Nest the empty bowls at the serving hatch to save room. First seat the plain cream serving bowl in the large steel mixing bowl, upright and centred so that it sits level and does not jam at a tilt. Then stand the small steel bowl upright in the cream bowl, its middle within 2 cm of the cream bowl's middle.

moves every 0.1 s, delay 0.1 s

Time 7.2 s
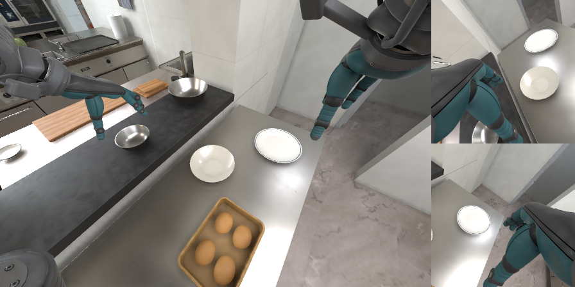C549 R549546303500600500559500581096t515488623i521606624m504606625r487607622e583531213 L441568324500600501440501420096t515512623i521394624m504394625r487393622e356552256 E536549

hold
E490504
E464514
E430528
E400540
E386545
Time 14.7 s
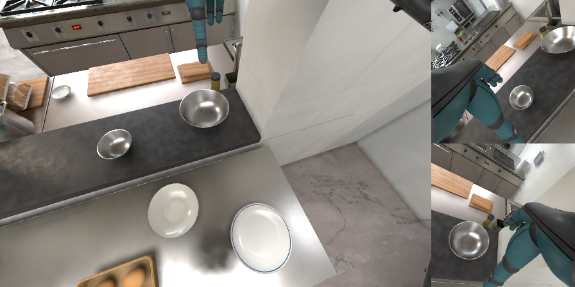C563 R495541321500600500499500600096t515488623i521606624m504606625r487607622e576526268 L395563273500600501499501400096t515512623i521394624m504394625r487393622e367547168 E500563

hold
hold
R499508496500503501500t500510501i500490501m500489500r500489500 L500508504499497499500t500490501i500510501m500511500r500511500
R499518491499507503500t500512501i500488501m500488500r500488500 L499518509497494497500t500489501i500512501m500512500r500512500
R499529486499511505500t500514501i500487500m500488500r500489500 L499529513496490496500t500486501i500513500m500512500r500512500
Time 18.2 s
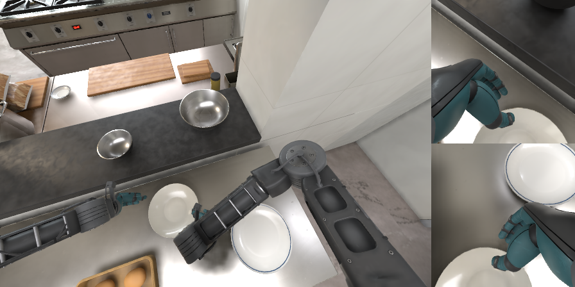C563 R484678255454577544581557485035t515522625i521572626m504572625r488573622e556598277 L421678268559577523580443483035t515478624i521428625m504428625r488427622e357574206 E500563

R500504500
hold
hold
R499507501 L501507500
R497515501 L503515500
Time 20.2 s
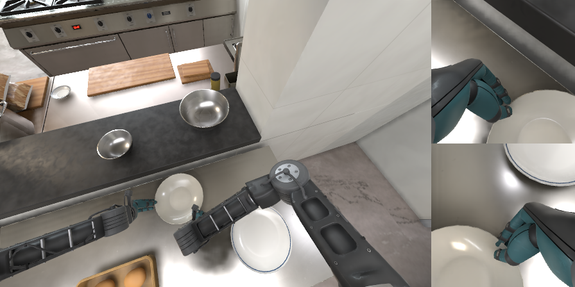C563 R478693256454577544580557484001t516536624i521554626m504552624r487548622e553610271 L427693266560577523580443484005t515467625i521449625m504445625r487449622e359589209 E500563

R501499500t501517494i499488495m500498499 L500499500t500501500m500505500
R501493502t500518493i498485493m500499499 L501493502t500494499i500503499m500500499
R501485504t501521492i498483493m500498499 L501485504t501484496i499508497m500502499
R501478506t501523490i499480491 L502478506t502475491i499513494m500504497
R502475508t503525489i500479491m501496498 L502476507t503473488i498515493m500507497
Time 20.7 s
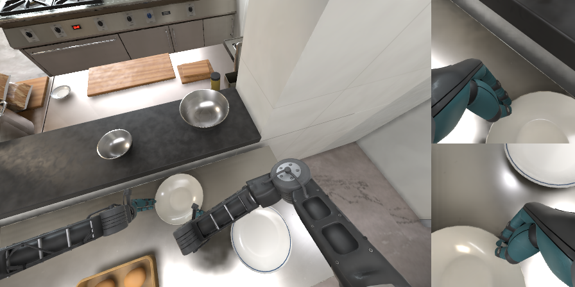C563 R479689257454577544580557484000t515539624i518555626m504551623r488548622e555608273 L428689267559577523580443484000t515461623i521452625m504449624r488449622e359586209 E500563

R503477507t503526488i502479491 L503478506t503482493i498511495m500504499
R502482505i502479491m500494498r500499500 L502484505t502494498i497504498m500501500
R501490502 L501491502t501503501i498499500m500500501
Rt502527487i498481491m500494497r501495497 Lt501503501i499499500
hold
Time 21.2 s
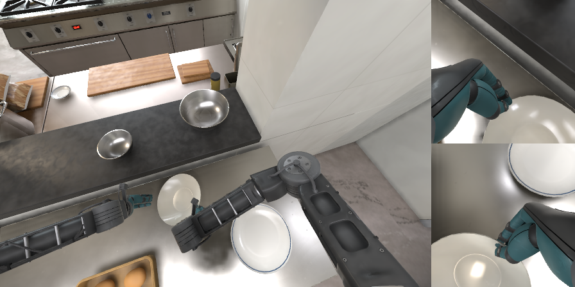C563 R480680260454577544581557484000t516538624i522552626m504550624r487548622e557604275 L428680270559577523580443484000t513458623i522450625m504450625r488449622e358582209 E500563

hold
R503508500 L501499506t501502500i500499500m500498500r500498500
R505516499 L502498511t501510501i501490501m500490501r500492500
R508521499t500529487i496483492m501496498r501498499 L503498516t501518501i500484501m500484501r500482500
R508523499 L502498517t500518501i500481500m501483500
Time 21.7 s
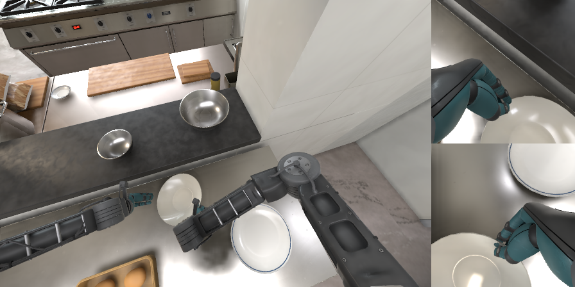C563 R481686260454577544580557484000t517538624i523552626m504550623r488546621e558606274 L429680274559577523580443484011t514467624i522441626m504441626r487441622e358584210 E500563

R507521499 L502498515t500512501i499486500m501488500r500491499
R505516500t500526488i498479491m500494497 L501498512m500493500r500494500
R503509500 L500499507t501501500
Rt499519492i499483493m500495497r500499499 Li499500500
Rt500507498i500494498m500498499r500499500
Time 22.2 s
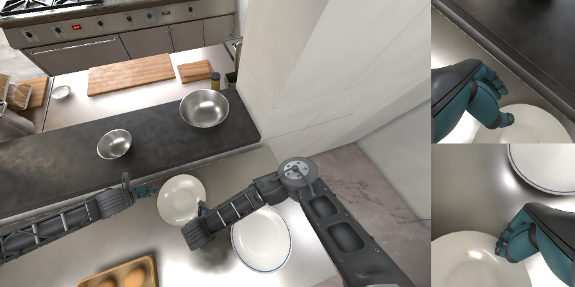C563 R484693259454577544580557484000t517540624i520554627m505550623r488546621e559609273 L430679279559577523580443484036t514479624i521428626m504428626r487428622e359587212 E500563

Rt500499500i501501500m500501500r500501500
Rt500497500i500506501m500503500r500503500
Rt500496500i500506500m501505500r500506500
Rt499484500i500516499m500517501r500522501
Rt498486500i500514499r500521502
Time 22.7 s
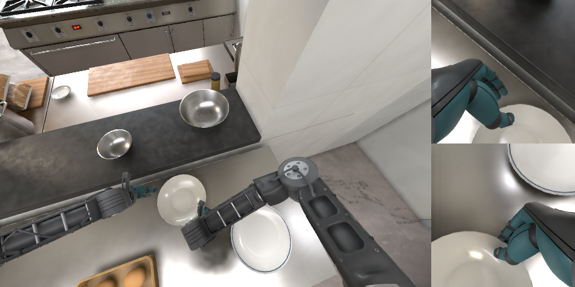C563 R484693260454577544580557484013t517532624i521562627m505558624r488555621e559609273 L430679279559577523580443484035t515478624i521428626m504428626r487428622e359587212 E500563

Rt498491500i500508499r500514500
Rt499498500m499504501r500505499
hold
R500499499t500498500i500501499m499503500r499503500
R504494498
R508488498m500502500
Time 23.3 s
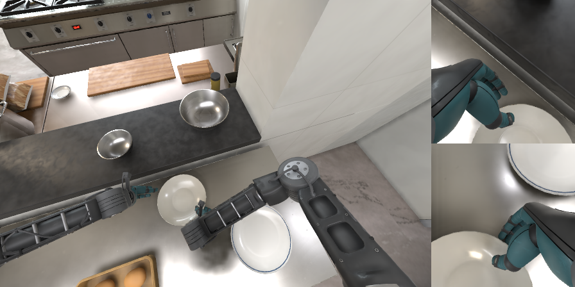C563 R484692259454577544580557484033t515523624i521571625m504571625r488571621e559608273 L430679279559577523580443484035t515478624i521428626m504428626r487428622e359587212 E500563

R511483502i500501500r500501500
R512480506
R512479512
R510480516
R508485516
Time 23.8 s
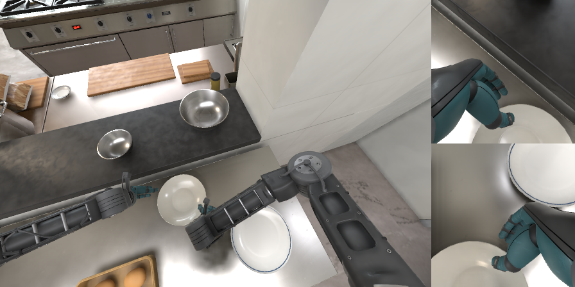C563 R490682263454577544580557484035t515522624i521572625m504572625r487572621e567601276 L430679279559577523580443484035t515478624i521428626m504428626r487428622e359587212 E500563

R505489511
R503494505
R501498502
hold
hold
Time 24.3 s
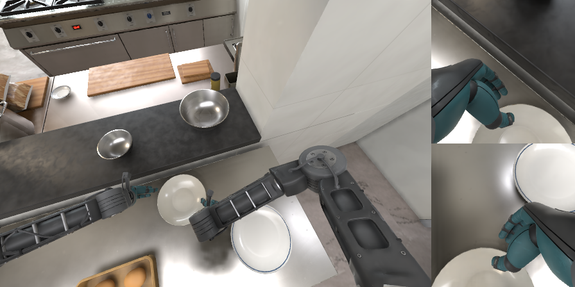C563 R492679266454577544580557484035t515522624i521572625m504572625r487572621e569599277 L430679279559577523580443484035t515478624i521428626m504428626r487428622e359587212 E500563

R499508500 L502508500
R498515501 L505516500
R497520502 L507521499
R495521502t500505500i500496500m500495500r500495500 L508521499t500496501i500507500m500506500r500506500
R493519502 L508519499
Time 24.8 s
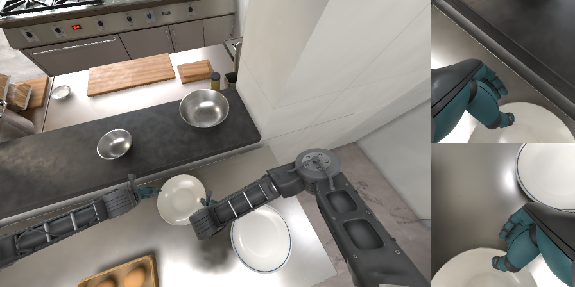C563 R490687267454577544581557484031t515524624i521570625m504569625r487570621e567603275 L433687278560577523580443484030t515476625i521432626m504431626r487431622e361593213 E500563

R492516501t500505500m500495500r500495500 L508516499t500495500i500508499m500506499r500506500
R492514502t500504500i500496500m500495500r500495500 L508514498t500494500i500508500m500506500r500506500e505511506
R493512502t500504500m500495500r500495500 L508512498t500494500i500506500m500505500r500506500
R496507501t500504500i500496500m500495500r500495500 L504507500t500495500i500501500m500505500r500506500
Rt500504500i500496500m500495500r500495500 Lt500494500m500506500r500506500
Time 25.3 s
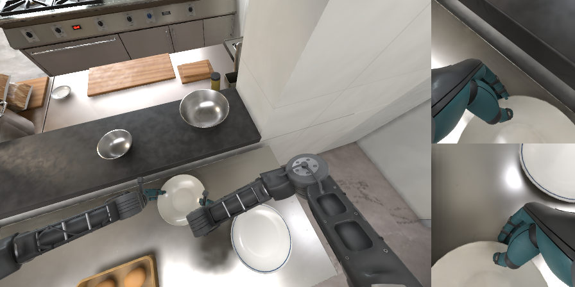C563 R487693268454577544581557484017t515530624i521564625m504562625r487562621e563606274 L436693278559577523580443484015t515469625i521439626m504439625r487440622e363599216 E500563

Rt500504500i500496500m500495500r500495500 Lt500494500m500505500r500506500
Rt500504500i500496500m500495500r500495500 Lt500494500m500500499r500506500
R500500500t500504500i500496500m500495500r500495500 L501500500t500494500m500499499r500506499
Rt500504500i500496500m500495500r500495500 Lt500494500r500501499
Rt500504500i500496500m500495500r500495500 Lt500498499i500502499m500501500
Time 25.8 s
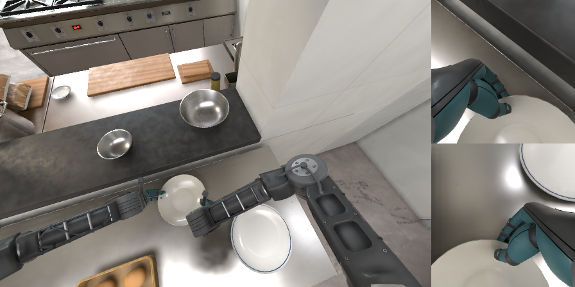C563 R487693268454577544580557484006t515536624i521559625m504555626r487555622e563606274 L436693278559577523580443484006t515460625i521438626m504440625r487446622e364599216 E500563

Rt500505500i500496500m500500499r500496500 Lt501491496i500507498m500504499r501502499
Rt499500500i500496500m500500499 Lt502483493i500512497m501507498r501503499
R499499501i500496500 L500498500t502481492i500512496m501507497
R500493502i500495500 L500492502r500504498
R501485504t501513496i500495498m500496498r500498500 L501485504t502481491i499512495m500507497
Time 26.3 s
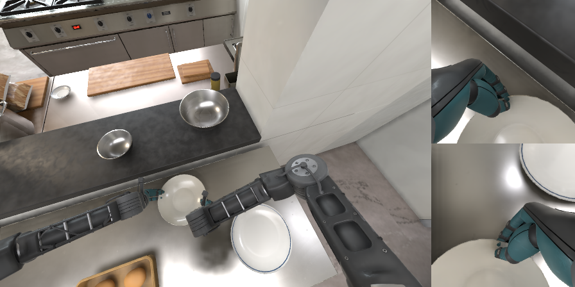C563 R487692268454577544581557484003t515536625i521554626m504556626r487552622e563606274 L436692278559577523580443484000t516456623i522442625m504442625r488446622e363599216 E500563

R501477506t503523491i499489495m501493497r501497499 L501478506t502478489i499514494
R501475507t504530486i499485492m501491495r501495498 L502474506t503476488i499515494m500508497r501504498
R501477506i499484492m501490495r501494497 L501476506
R501482505t503527488i498484492 L501483505
R501490503 L500491502m501508496
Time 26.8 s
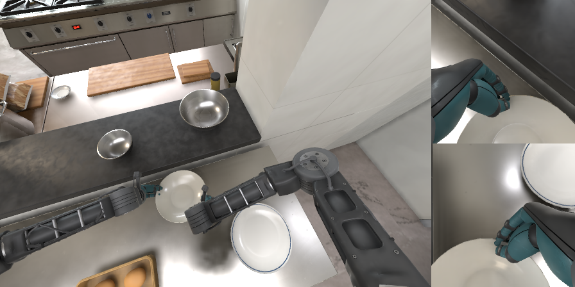C563 R487681271454577544580557484000t516541624i525553625m505555625r487550622e566600277 L437682281559577523580443484000t516455623i522443625m504442625r488447621e362595216 E500563

hold
hold
hold
R501491503 L501491504i498516493r500502499
R502482507 L501482507500499500500
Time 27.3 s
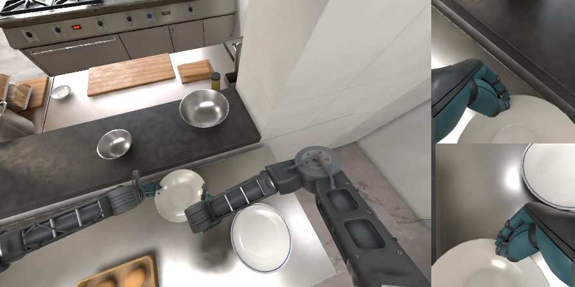C563 R487679271454577544581557484000t516541624i523554625m505555625r487550621e567599277 L437680281560577523580443484000t516455623i522442625m505443625r488447621e362594216 E500563

R503472513501500500500 L502472511501499500500
R503466516e509477507 L502466513501499500500
R504458518501500500500 L503458516501499500500
R504453522502500500500 L504453519502499500500
R506453527502499500500 L506452523
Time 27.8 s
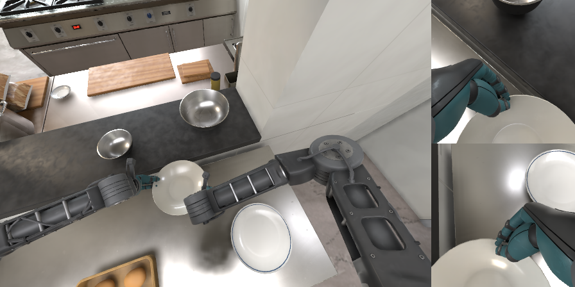C563 R489661279453576545581558486000t515541624i523554625m505555625r487550621e572587280 L438661289559576526581443484000t516455623i522443625m505443625r487447621e361590218 E500563

R507455532 L507455528501499500500
R509460537501500500500 L509459535501499499500e508506524
R510464541502500500500 L510463539502499499500e512508529
R511468544502499500500 L510468542e516511533
R512471547 L511472544502499500500e519512535
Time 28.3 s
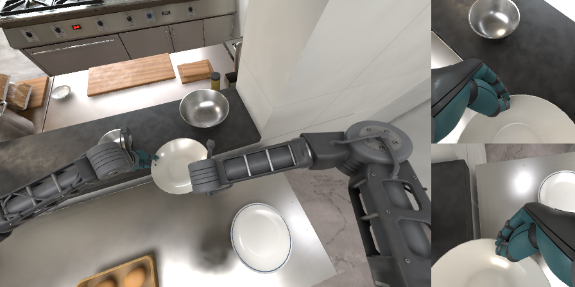C563 R494639301452575546581558490000t515541624i523554625m505555625r487550622e582574280 L443639309559575528580443484000t516455623i522443625m505443625r487447621e366593231 E500563

R512476549501500500500 L512476547
R512480550502500500500 L512479549
R513485552 L513484550501499500500
R514490553501500500500 L513489551
R514495553501500500500 L513495551501499500500
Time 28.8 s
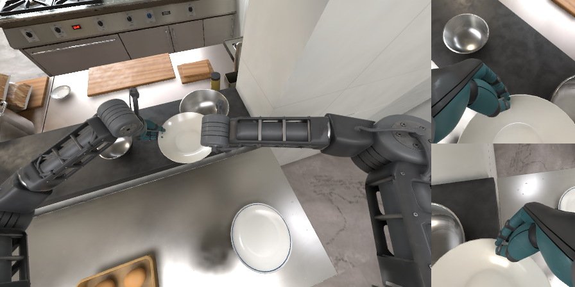C563 R501631327452574546581558491000t515541624i523554625m505555625r487550621e586570279 L450631335559575530581443484000t516455623i522443625m505443625r487447621e380598250 E500563

R514499553501500500500 L513499552501499500500e531500532
R514503553 L513503552t503477488i497517492e533498531
R514504553501500500500 L512504553501498500500e535496530
R514505552t503526487i497483492m500490495r502494497 L512505552e537495528
R513505550500500500500 L512505549e538493526
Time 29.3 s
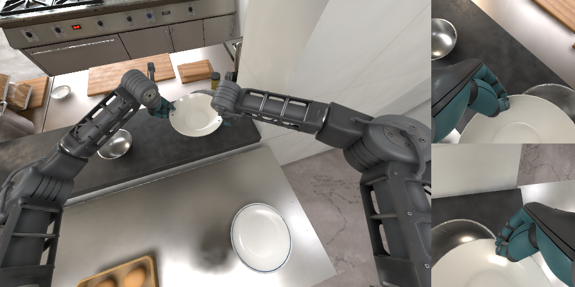C563 R507633352451574546581558493000t516541624i525554625m505555625r487550621e582571280 L456633359559575531581443485000t515455623i519443625m505443625r487447621e398597266 E500563

R511504544 L510505543
R509504536501500500500i491483491r500495498 L508504537501499500500
R507503527 L506503528
R505502519 L503502520
R502500511t503527487r501494497 L501501511
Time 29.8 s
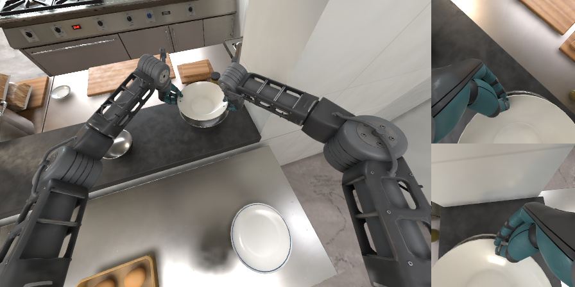C563 R512635370451574546581558493000t516541624i524553625m504555625r487550621e573574282 L461635376559575531581443485000t515455623i519443625m505443625r487447621e414593275 E500563

hold
hold
hold
hold
L499499500500499500500
R500502500500500499500 L499503500
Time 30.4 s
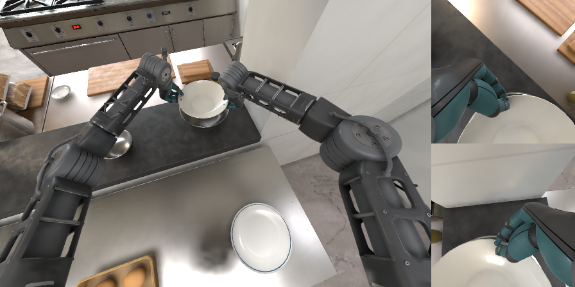C563 R512635371451574546581558493000t516541624i524553625m504554625r487549621e573574282 L461635377558575532581443486000t515456623i519443625m505443625r487447621e414593276 E500563

R500506500500500498500 L499509500500499499500
R501510500500500498500 L499513500500500498500m500508496r501501500
R501510500 L499513500
R501508500500500499500t501514495i497490496m500495498r501497499 L500510501501500499500t502488495i501509497m500504498r500501500
R502504500t500501500i500500501m500499500r500499500 L499504501t501500500i500501500m501500500r499500500
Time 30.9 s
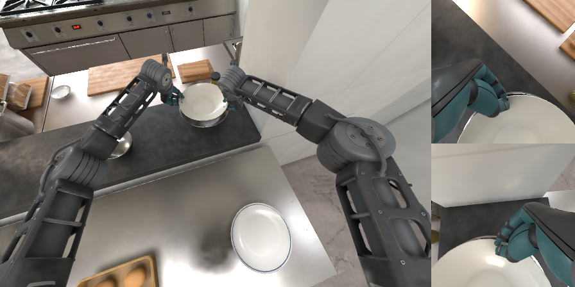C563 R512639370452575546583556494000t516540624i524554625m504555625r487549621e571576282 L461641377560573532580442485000t515456623i519443625m504443625r488447621e414596275 E500563

Rt500498500i500502500m500502500r500502500 Lt500502500i500498500m501498500r499498500
Rt500496500i501504500m500504500r500504500 L498499501t500504500i499496500m500496500r500496500
R501499501t500495499i500506499m500506499r500508500
R502499500t500495500i498506499m500505499r500507500 Lt500502500
R503499500m500503499r501509499 L499499500t500504500i500502500m500501499r500497499
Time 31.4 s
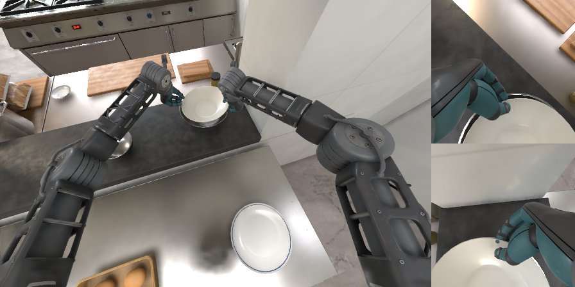C563 R513640371453575546583556494011t516534624i524561625m504562625r487558622e572576282 L460641377560573533580441485007t515460623i518438625m504438625r487443621e414596274 E500563

R505499499t499498501i497501500m500501500r501505499 L496500500t500505501i501502500m500502500r500496500
R506499498m500499500r501502500 L494499500t500506501i502501500m500501500
R507496498 L494496501
R508495499 L492494501
R510494499i500499500 L490494502i501499500
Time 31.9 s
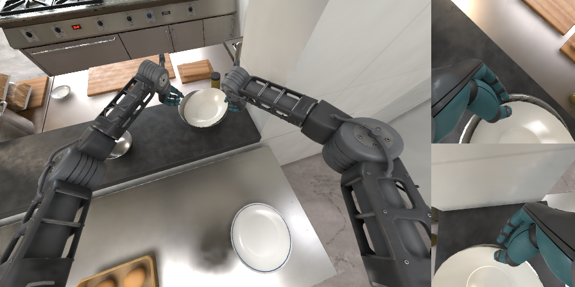C563 R517638370453575546583556494014t515532625i521562625m504561625r488562621e575575281 L457639377560573533580441485012t515466624i520440625m504439625r487439621e413596274 E500563

R514496497499500500500t500498499i500501500m500502500r500502500 L486495500498500500500t500503500i501497500m500498500r500497500
R520498494497500501500 L481497496496500501500
R521500492495500502500t500489500i500511500m500511500r500510500 L478497494495500502500t500512500i500488500m500488500r500490500e489493497
R521500492495500502500t500486500i500514500m500513500r500510500 L479498494496500502500t500514500i500487500m500486500r500490500
R515500494496500501500r500510500 L484498496497500501500i500489500r500489500
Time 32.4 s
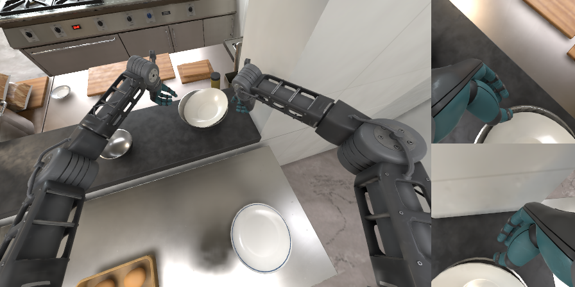C563 R525637367451576542582557491032t515523624i521571625m504571625r488570622e584574279 L448638376558576529581442489033t515477624i521429625m504429625r487430621e408593273 E500563

R508500497r500506500
L498500499
hold
hold
R495501508
R489503517
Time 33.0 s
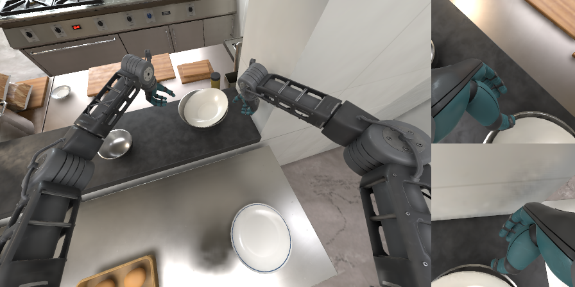C563 R527637366451577541581557490043t515517624i521576625m504576625r488576622e584574279 L446637375558577528581442489044t515482624i521424625m504424625r487423621e408593273 E500563

R483504523
R483505523
R488508517
R494510510
R500512505
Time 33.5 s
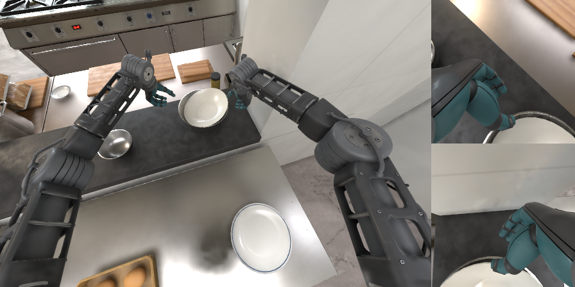C563 R520640376451577540581557489043t515517624i521576625m504576625r488576622e568578282 L446637375558577528581442489044t515482624i521424625m504424625r487423621e408593273 E500563

R502513502
R501514501
R500513500
R499511500
R498510499
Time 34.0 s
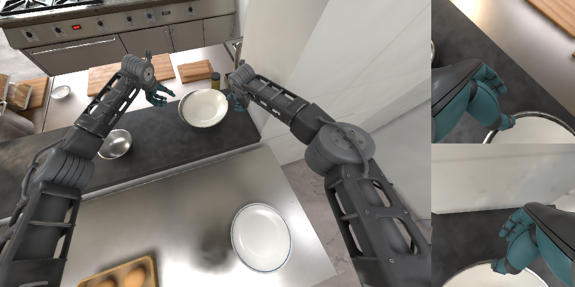C563 R520647377451577541581557490043t515517624i521576625m504576625r488576622e566581282 L446637375558577528581442489044t515482624i521424625m504424625r487423621e408593273 E500563

R496510499
R495509499
R496505499
R498500500
R501492500
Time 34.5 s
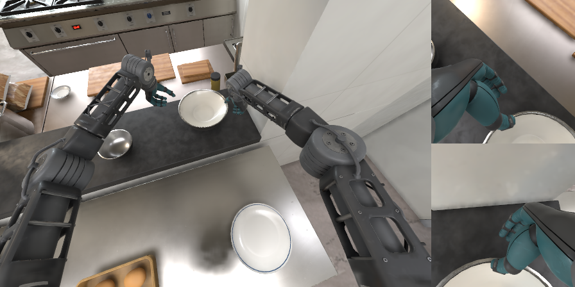C563 R519651377451577541581557490043t515517624i521576625m504576625r488576622e564582282 L446637375558577528581442489044t515482624i521424625m504424625r487423621e408593273 E500563

R502484499
R505477494
R509475489
R513479482
R513484479
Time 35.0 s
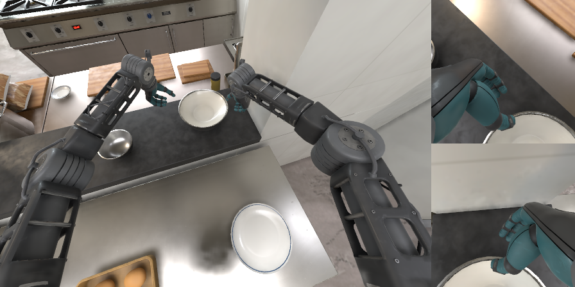C563 R521641374451577541581557490043t515517624i521576625m504576625r488576622e575576281 L446637375558577528581442489044t515482624i521424625m504424625r487423621e408593273 E500563

R511489481
R508493486
R504497492
hold
hold
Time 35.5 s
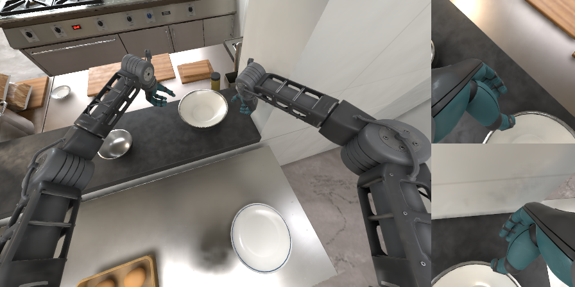C563 R526637366451577541581557490043t515517624i521576625m504576625r488576622e585574279 L446637375558577528581442489044t515482624i521424625m504424625r487423621e408593273 E500563

hold
hold
R501498497 L493500494499500501500t500496500i500504500m500504500r500504500
R502497493 L484500488498499502500t501492499m500501500
R502495488 L474501481498498502500t500497500m500503500
R503495485 L468500476498497502500t500492499i500504500
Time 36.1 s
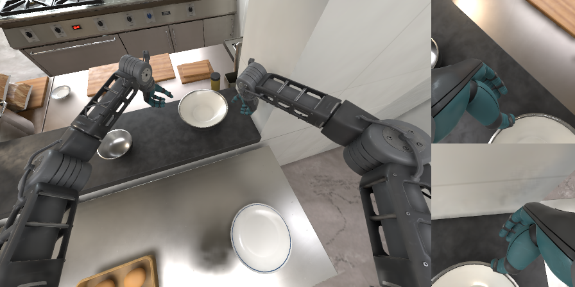C563 R526636364451577541581557490043t515517624i521576625m504576625r488576622e587573279 L442638372556578527582444491036t515477624i521427625m504426625r487427621e402594270 E500563

R504493483 L461499472498497503500t500501500i500501500
R504493481 L457497471498497503500t500495499i500503499m500501500
R503491480 L455497470498497503500t500504501i500499501e464497473
R504491480 L455497470498497503500i500498501e465493472
R504491481 L455497471498497503500
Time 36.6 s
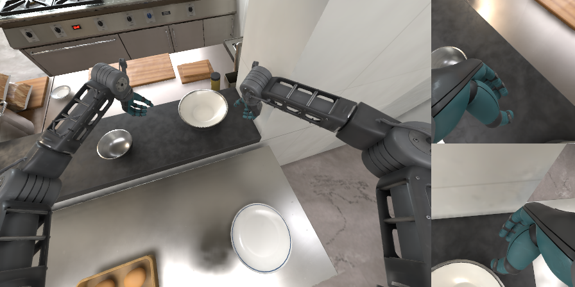C563 R528632354451577541582557490043t515517624i521576625m504576625r488576622e596571275 L418636356550582528585448498034t515477624i521429626m504428625r487427621e384594257 E500563

R504492481 L455497472498497503500
R503492481499500501500 L455497472498497502500
R504492480e513493493 L454497472498496503500
R504491480e514493492 L454499472498496503500
R504491481e513492492 L454500473499497503500
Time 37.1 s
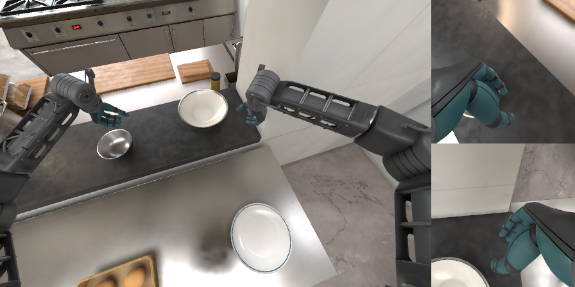C563 R530627344451577541581558490043t515517624i521576625m504576625r488576622e603568271 L394635341544585529588453505035t515478624i521428626m504428625r487427621e370590241 E500563

R504493481e511495493 L454501472499497503500
R504493481 L455503472499496503500
R504494481 L455506473499496504500
R504495481 L458511474499496504500
R503497484 L464517477498496504500
